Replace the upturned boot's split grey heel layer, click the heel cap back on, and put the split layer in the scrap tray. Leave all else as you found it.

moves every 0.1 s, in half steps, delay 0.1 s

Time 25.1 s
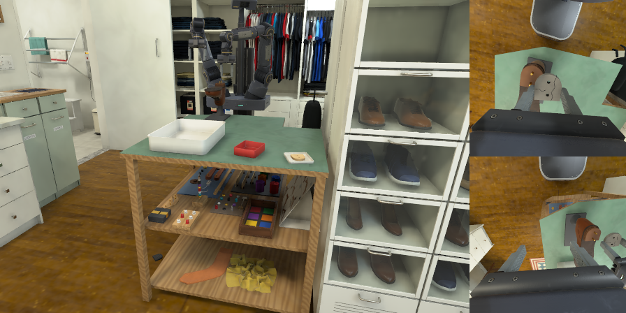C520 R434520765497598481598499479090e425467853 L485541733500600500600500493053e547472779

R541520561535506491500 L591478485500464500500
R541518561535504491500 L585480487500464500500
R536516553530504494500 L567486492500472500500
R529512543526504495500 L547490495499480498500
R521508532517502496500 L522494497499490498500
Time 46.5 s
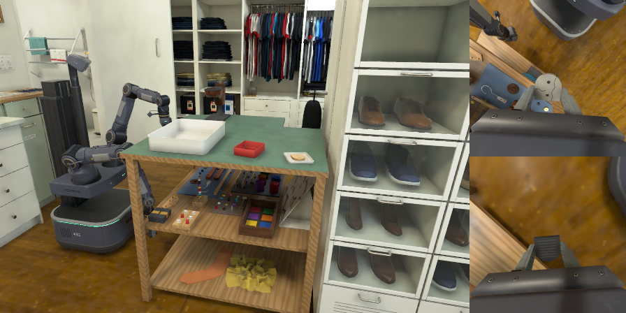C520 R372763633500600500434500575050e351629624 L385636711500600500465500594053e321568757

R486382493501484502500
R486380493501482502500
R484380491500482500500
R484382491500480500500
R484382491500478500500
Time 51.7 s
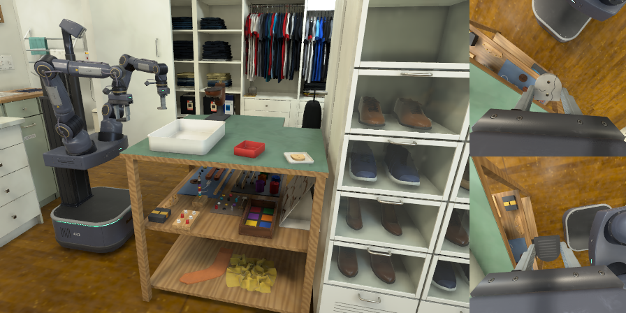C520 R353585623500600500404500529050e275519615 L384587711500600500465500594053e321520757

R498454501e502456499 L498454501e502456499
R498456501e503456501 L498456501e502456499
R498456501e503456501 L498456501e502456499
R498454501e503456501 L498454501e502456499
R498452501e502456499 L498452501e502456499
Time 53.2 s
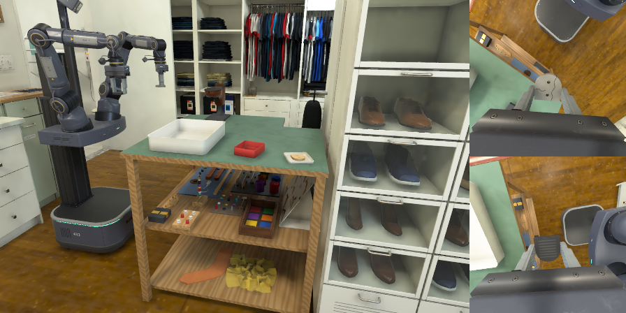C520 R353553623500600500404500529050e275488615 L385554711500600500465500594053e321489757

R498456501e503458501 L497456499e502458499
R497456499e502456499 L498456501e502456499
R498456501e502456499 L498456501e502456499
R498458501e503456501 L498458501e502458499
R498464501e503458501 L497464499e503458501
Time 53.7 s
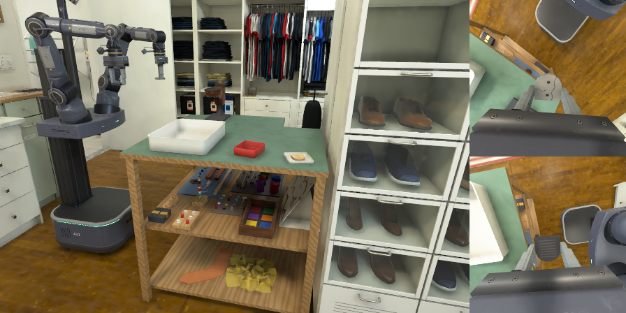C520 R353542623500600500404500529050e275476615 L385543711500600500465500594053e321477757

R498470501e503462498 L498470501e503462501
R497476499e503472498 L498476501e502472499
R497482499e502482499 L498482501e502482499
hold
hold
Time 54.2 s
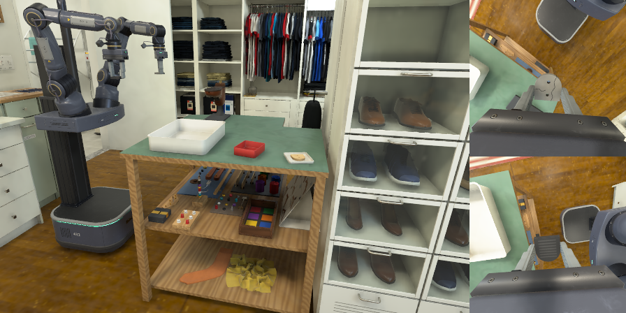C520 R353535623500600500404500529050e276468615 L385536711500600500465500594053e322469757

hold
hold
hold
B501497500
B502492500
R497498499 B504486500
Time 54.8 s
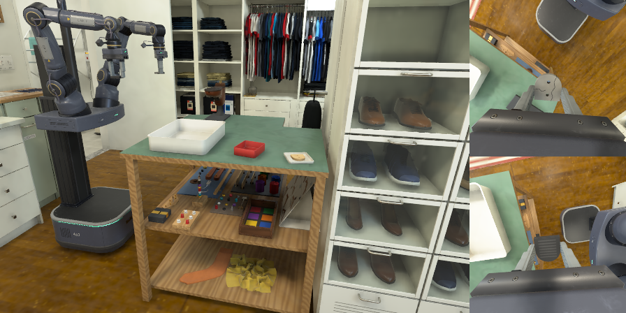C520 R353535622500600500404500529050e276468613 L385536710500600500465500594053e322469756

B506480500
B507475500
B509469500
B510464500
B512459500
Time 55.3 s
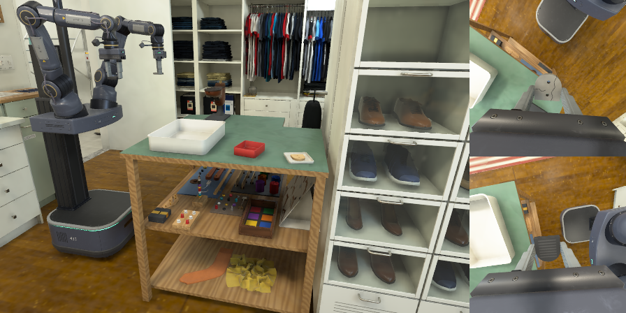C520 R354534610500600500404500529050e276468603 L386536698500600500465500594053e322469746

B513455500
B514451500
B515446500
B516441500
B517438500
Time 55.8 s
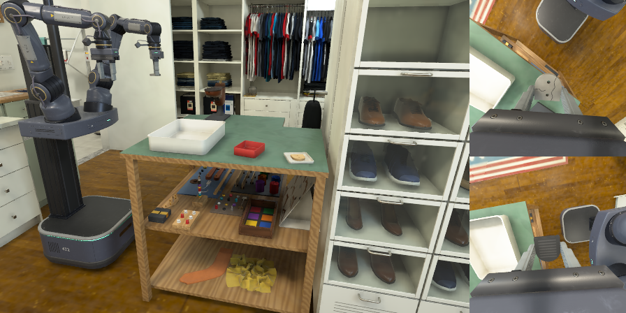C520 R356534584500600500404500529050e278468578 L387536672500600500465500594053e324469721

B518435500
B520432500
R498498501 B521429500
B520429500
B521426501
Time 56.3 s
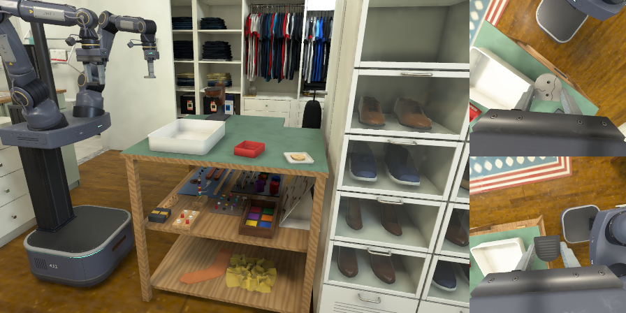C520 R358535548500600500404500529050e280468544 L390536636500600500465500594053e326469686

B521426501
B521426500
B521425500
B522423500
B521426500
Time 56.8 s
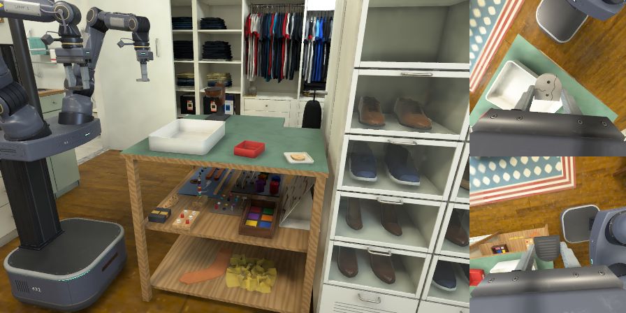C520 R361534508500600500404500529050e283468503 L392536596500600500465500594053e329469646

B521426500
B520428500
B520429500
B519431500
B519434500
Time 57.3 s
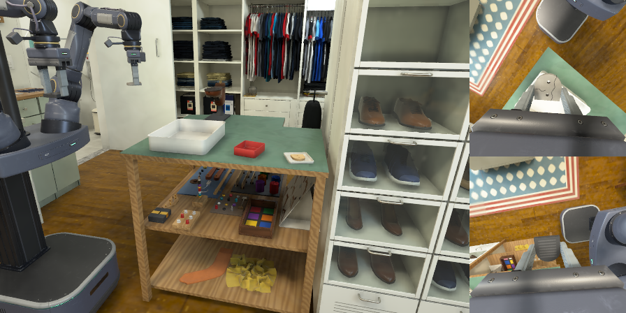C520 R364534469500600500404500529050e286468465 L395536557500600500465500594053e332469607

B518437500
B517442500
B515445500
B514449500
B514452500
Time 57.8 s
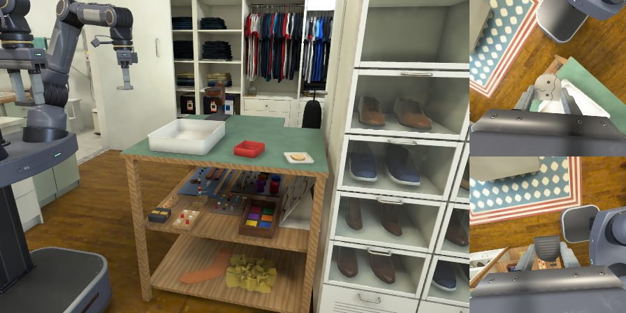C520 R366535437500600500404500529050e288468432 L397536525500600500465500594053e334469574

B512459500
B510463499
B510466500
B509472501
B508478501
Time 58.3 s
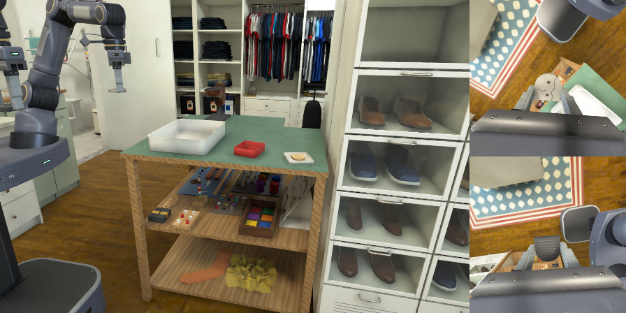C520 R367534417500600500404500529050e289468410 L398535505500600500465500594053e336469551

B505485501
B503491500
hold
hold
hold
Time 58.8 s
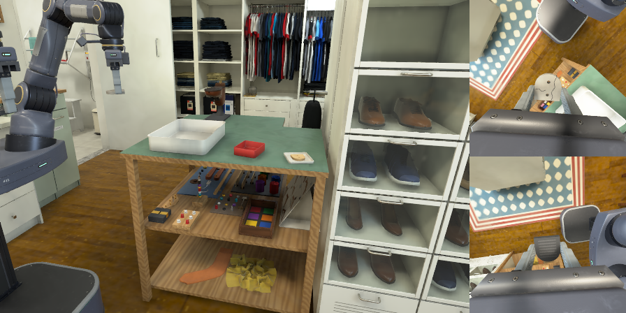C520 R368534411500600500404500529050e289468402 L399535499500600500465500594053e337469543

hold
hold
hold
B504500500
B511500500
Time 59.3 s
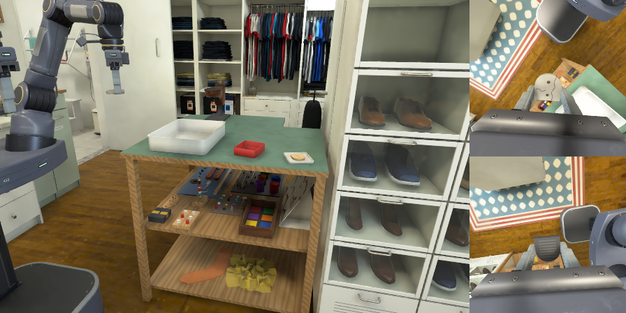C520 R368534411500600500404500529050e289468402 L399535499500600500465500594053e337469543

R499502498 B521499500
B531499500
B539498500
L501502497 B546498500
B552498500
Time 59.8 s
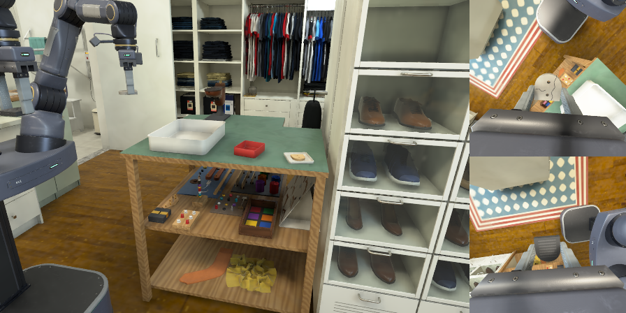C520 R382534407500600500404500529050e301468399 L413536495500600500465500594053e348469540

B560498500
B564498501
B569498501
B572498500
B574497500
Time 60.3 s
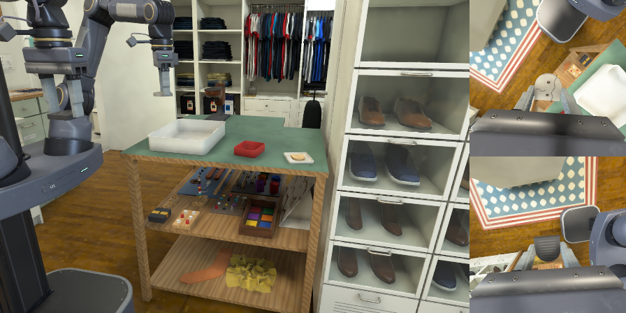C520 R413534400500600500404500529050e331468392 L444535488500600500465500594053e378469533

B574497500
B573497500
B572498500
B569497500
B566497500
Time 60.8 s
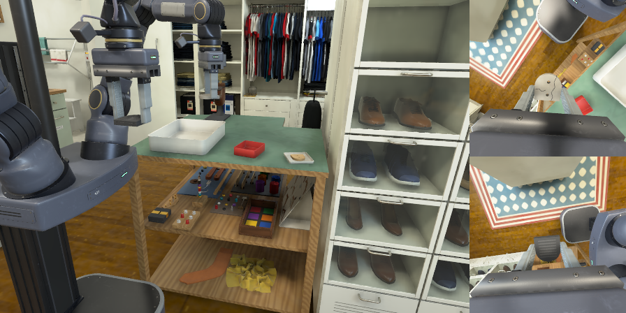C520 R450534390500600500404500529050e367468383 L481536478500600500465500594053e415469524

B561498501
B554499500
B547499500
B540498500
B531498500
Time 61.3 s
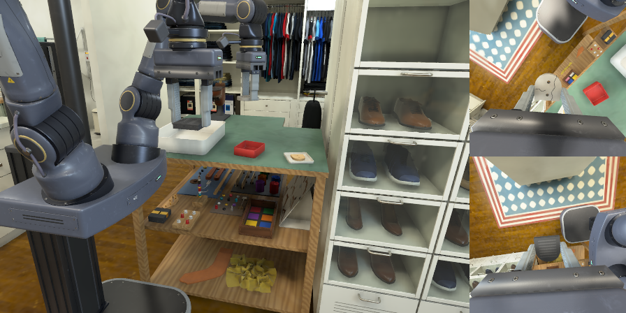C520 R477534384500600500404500529050e396468376 L508536472500600500465500594053e443469517

B522499500
B513500500
hold
hold
hold
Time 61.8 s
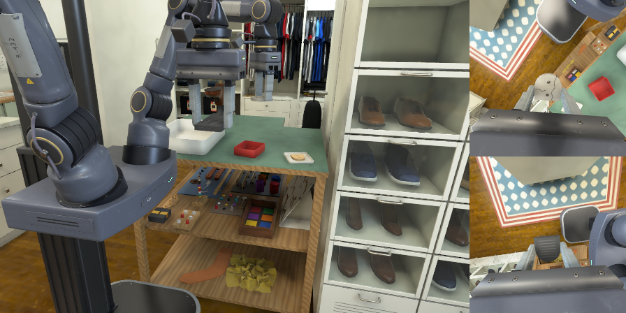C520 R485534382500600500404500529050e406468373 L516535470500600500465500594053e453469515

hold
hold
hold
hold
L496506512500504500500
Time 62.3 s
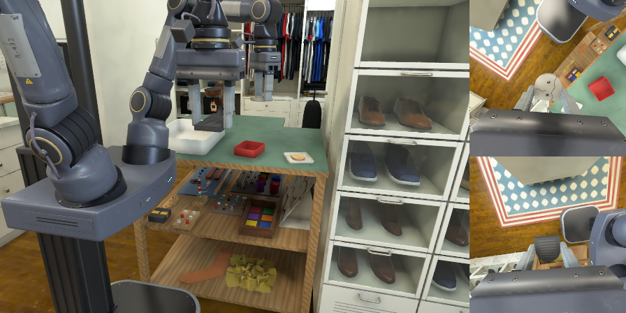C520 R485534382500600500404500529050e406468373 L516535470500600500465500594053e453469515

L497514531500508500500
L497528560500514500500
L496542584500522500500
L495550597500530500500
L495556600502536499500
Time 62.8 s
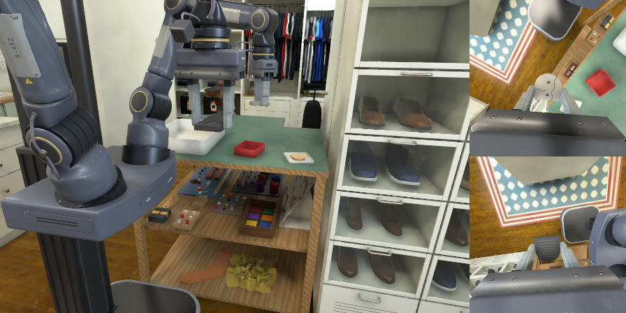C520 R485534382500600500404500529050e406468373 L516542484500600500477500597053e450468520

L494558595502538499500
L494560595502540499500
L496560594500540500500
L496562594500540500500
L496564594502540499500
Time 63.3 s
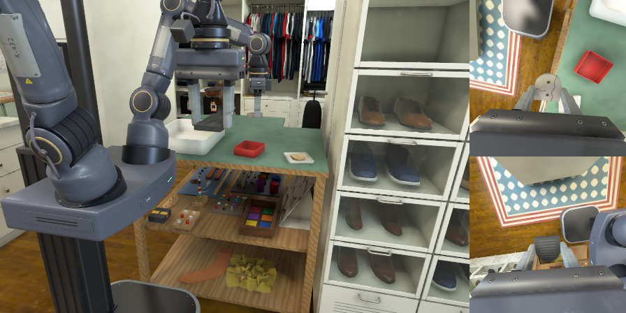C520 R485534382500600500404500529050e406468373 L515557509500600499511501599053e445469527

L496566594502540499500
L496568592502540499500
L495570590500540500500
L494572588500538500500
L496570587502534499500
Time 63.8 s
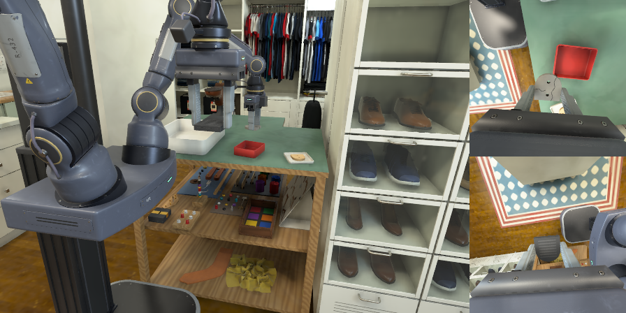C520 R485534382500600500404500529050e406468373 L515575534500600499545501589053e448471531

L497572582502528499500
L496572570502520499500
L496562548502512499500
L497542524502506499500
L497522507
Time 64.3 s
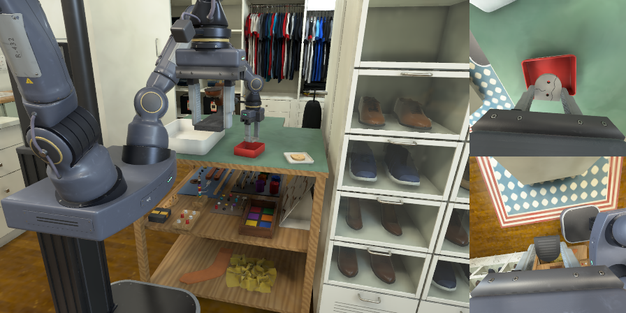C520 R485534382500600500404500529050e406468373 L514592552500600500561500579053e458478537

L497508499
hold
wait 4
L498502494
hold
L498500494
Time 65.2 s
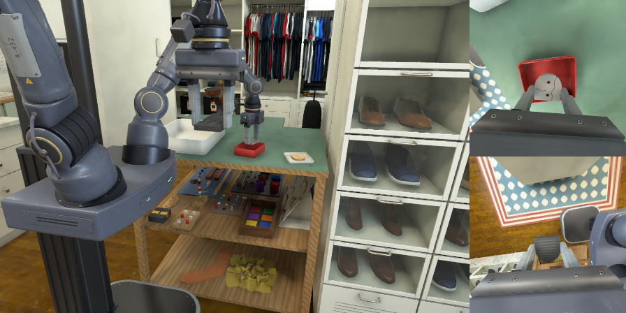C520 R485534382500600500404500529050e406468373 L514594552501600500561500579053e459479537

hold
hold
L497514502
L496528505
L494540506
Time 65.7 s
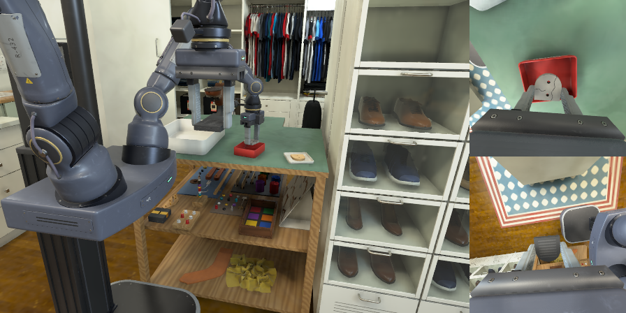C520 R485534382500600500404500529050e406468373 L514595552501600500561500579053e460479537

L495544503
L496538501
L496530498500500500510
L498516497
L498508497
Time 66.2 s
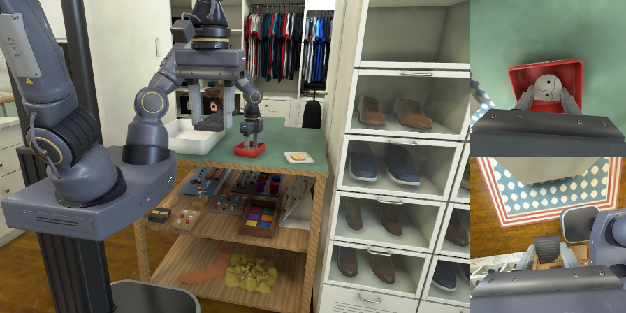C520 R485534382500600500404500529050e406468373 L514604553500600500561500579053e465483539

hold
hold
hold
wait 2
L499484498
L499468498
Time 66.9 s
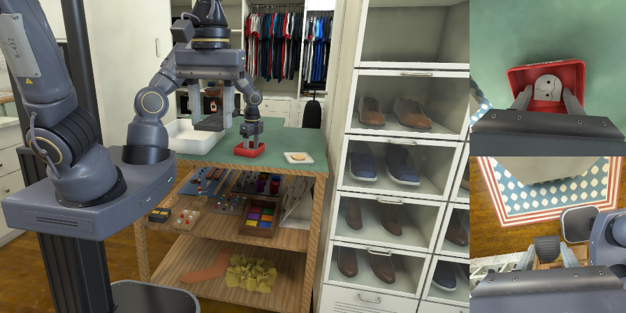C520 R485534382500600500404500529050e406468373 L514605553500600500561500579063e466484539

L499452496
L506446494500504500500
L529454486500512500500
L551468475500522500500
L565482468500532500500
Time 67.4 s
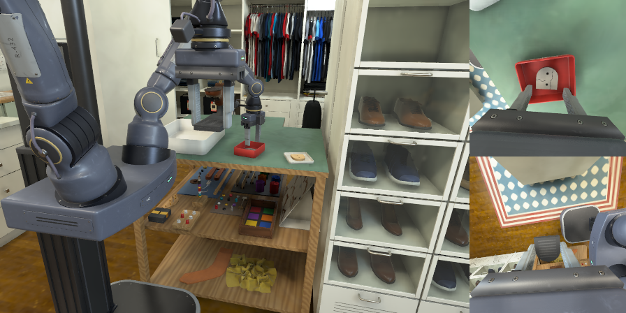C520 R485534382500600500404500529050e406468373 L516594552501600500564500577063e461480538

L573488465500538500500
L576496466502540499500
L574500467502538499500
L574502467500538500500
L576504466500540500500
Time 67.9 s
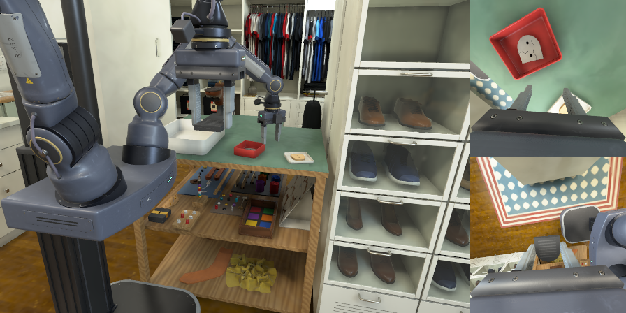C520 R485534382500600500404500529050e406468373 L535592544500600500585500553063e471486536

L574508467500538500500
L573512465502538499500
L570520468502534499500
L562526470501530497500
L543530481499520498500
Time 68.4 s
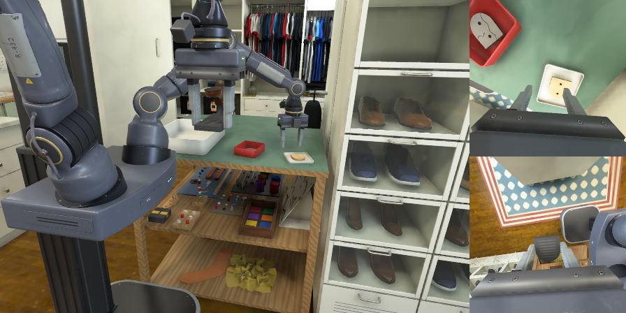C520 R485534382500600500404500529050e406468373 L555594536500600500598500522063e485498533

L518528491
L503518498
L499508498502500499500
hold
hold
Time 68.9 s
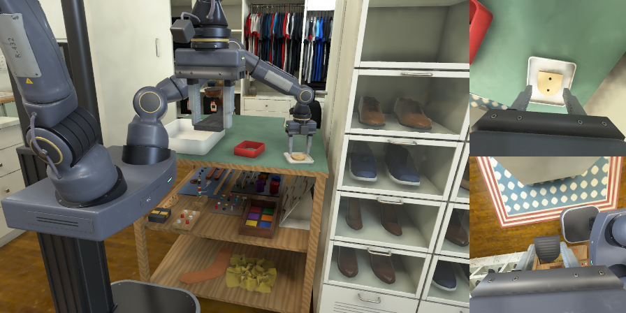C520 R485534382500600500404500529050e406468373 L561599534500600500599500513063e490505532

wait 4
L496500501
hold
hold
L498500497
hold
L497500499500502500500
L499500506500506500500
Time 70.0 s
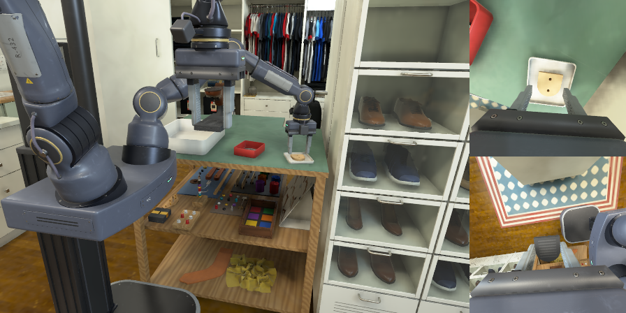C520 R485534382500600500404500529050e406468373 L561599534500600500599500513063e490504532

L498500511500508500500
L499500513500508500500
L499498510500508500500
hold
hold
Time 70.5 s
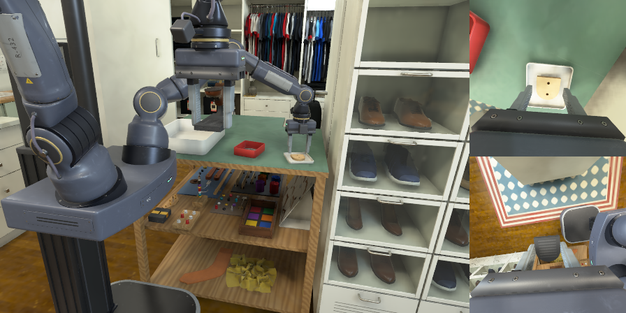C520 R485534382500600500404500529050e406468373 L561599537500600500600500506063e490505533

hold
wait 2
L498510497
L498520497
L496528498
L496526498500498500480
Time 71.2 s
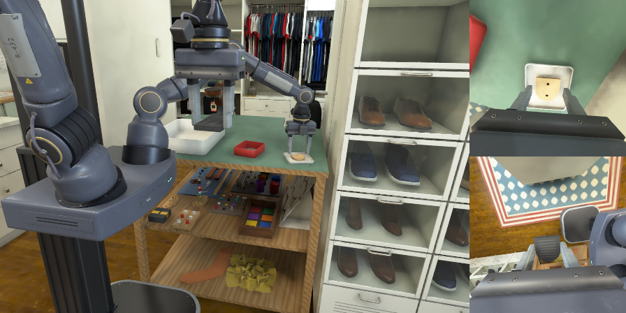C520 R485534382500600500404500529050e406468373 L561601537500600500600500506063e490506533

L496518498
L499508498
hold
hold
hold
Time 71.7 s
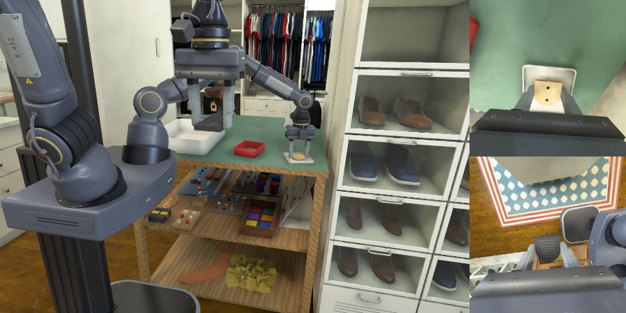C520 R485534382500600500404500529050e406468373 L561605537500600500600500507053e491508533

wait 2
L496488498
L494476494
L491462482501492497500
L484458470500482500500
L482456459500472500500
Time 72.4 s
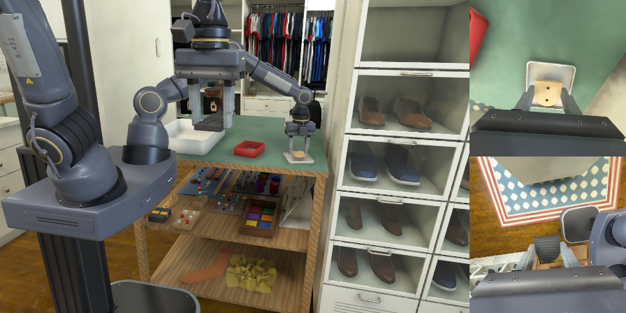C520 R485534382500600500404500529050e406468373 L560600535501600500599499511052e490505533

L479456454500464500500
L478456452500460500500
L477456455500460500500
L479458454500460500500
L478456452500458500500
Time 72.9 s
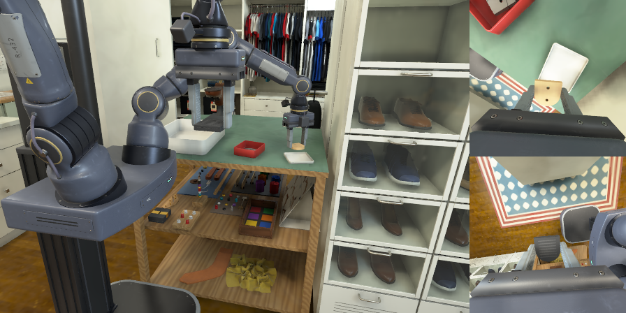C520 R485534382500600500404500529050e406468373 L555588524501600500591499542052e485495527

L477458451498458501500
L478460452498460501500
L478460452500460500500
L478458452500460500500
L478460452501460502500
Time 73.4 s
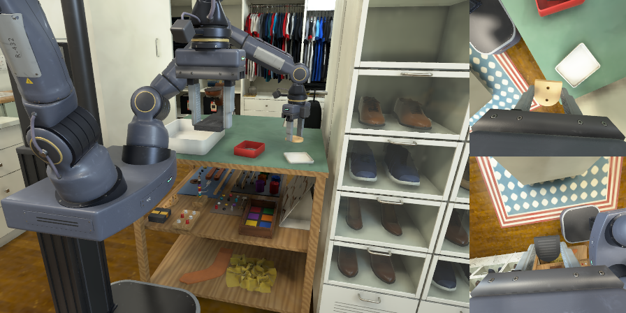C520 R485534382500600500404500529050e406468373 L550578512501600500569499572052e479486521

L477460451500458500500
L477460451500458500500
L477458451500458500500
L478462450500460500500
L478460450500458500500
